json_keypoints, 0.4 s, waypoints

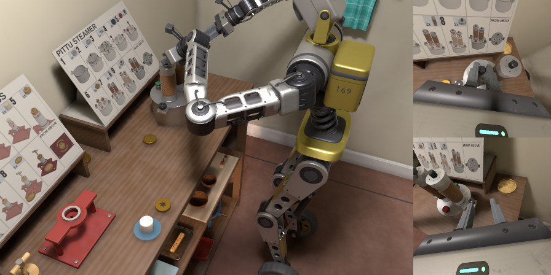R 507 -137 249, 70 41 -59, 50 -86 0, 36. L 545 111 274, 71 -25 -66, -33 -94 0, 16. Base. Camera -80 1208 1051, 29 -68 -68, -92 -40 1
{"right": {"points": [423.7, -185.2, 320.7, 493.0, -112.4, 249.5, 521.2, -160.8, 249.4]}, "left": {"points": [459.8, 140.7, 353.1, 539.1, 93.4, 274.3, 551.0, 127.8, 274.1]}, "base": [0.0, 0.0, 0.000]}

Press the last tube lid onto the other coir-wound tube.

{"right": {"points": [423.6, -185.2, 320.7, 493.0, -112.3, 249.6, 521.2, -160.8, 249.5]}, "left": {"points": [459.7, 141.0, 344.3, 541.7, 101.6, 265.4, 548.2, 120.4, 265.3]}}
